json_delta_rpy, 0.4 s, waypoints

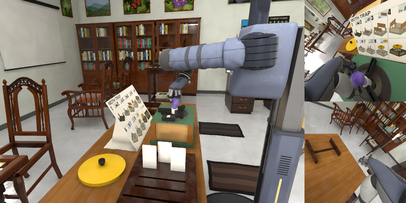R 420 -414 240, 4 3 -100, 63 -78 0, 96, tips 14 -27 114, 21 121 115, 4 122 115, -12 122 112, -28 115 94. L 412 -97 192, 0 0 -100, -47 -88 0, 36, tips 15 -21 124, 24 -71 126, 6 -72 125, -10 -41 60, -21 -41 54. Base. Camera 167 881 501, 35 -89 -30, -93 -36 -2

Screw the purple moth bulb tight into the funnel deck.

{"right": {"position": {"x": -0.4, "y": 0.0, "z": 0.2}, "thumb": {"thumb_x": 1.6, "thumb_y": -0.5, "thumb_z": -0.2}, "index": {"index_x": 0.1, "index_y": 0.0, "index_z": 0.0}, "middle": {"middle_x": -0.2, "middle_y": 0.1, "middle_z": 0.8}, "little": {"little_x": -0.6, "little_y": 2.5, "little_z": -2.6}}, "left": {"position": {"x": -0.6, "y": 0.4, "z": -0.1}, "rotation": {"roll": 0.0, "pitch": 0.0, "yaw": -10.3}, "grip": 0.21, "thumb": {"thumb_x": 1.0, "thumb_y": -14.0, "thumb_z": -2.8}, "index": {"index_x": -0.5, "index_y": 8.4, "index_z": -1.5}, "middle": {"middle_x": -0.2, "middle_y": 6.3, "middle_z": -1.8}, "ring": {"ring_x": 0.0, "ring_y": -1.0, "ring_z": -2.5}, "little": {"little_x": -0.1, "little_y": -0.1, "little_z": -2.7}}, "base": {"forward": -0.1, "left": 0.0, "turn_left": 0.0}}
